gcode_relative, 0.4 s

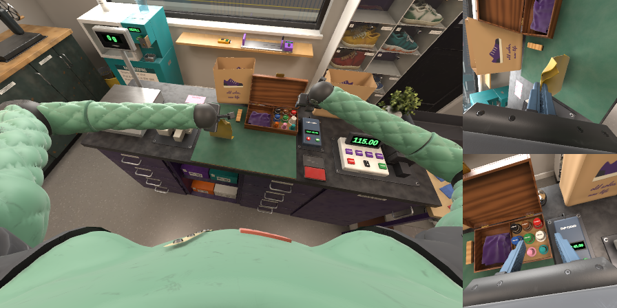R 791 -373 1075, 56 -11 -82, -20 -98 0, 59. L 685 62 1098, 65 -14 -75, -73 16 -67, 3. Base. Head 0 58. Camera 133 -3 1681, 52 0 -85, 0 -100 0

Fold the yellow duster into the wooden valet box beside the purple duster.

T1 G91 G1 X-0.4 Y0.4 Z0.4
T2 G91 G1 X22.0 Y-5.6 Z28.0 A0.8 B4.8 C0.1 S2.2
